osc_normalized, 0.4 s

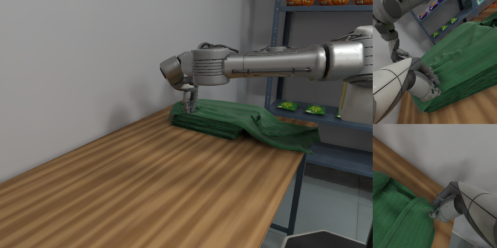R 805 -144 81, -24 0 -97, 97 0 -24, 0, tips 17 43 135, 25 59 136, 6 58 136, -11 52 131. L 707 69 79, 0 -4 -100, -4 100 -4, 7, tips 17 -39 134, 24 -62 135, 6 -62 135, -11 -63 132. Base. Camera 96 1095 475, 49 -80 -36, -85 -52 0

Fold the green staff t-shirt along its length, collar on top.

[0.003, 0.001, -0.003, 0.000, 0.000, 0.000, 0.99, 0.000, 0.000, 0.000, 0.000, 0.000, 0.000, 0.000, 0.000, 0.000, 0.000, 0.000, 0.000, 0.034, 0.003, 0.156, 0.040, 0.005, 0.102, 0.69, -0.007, 0.029, -0.004, 0.001, -0.026, 0.003, 0.004, -0.040, 0.003, 0.000, -0.026, 0.000, 0.000, 0.000, 0.000]
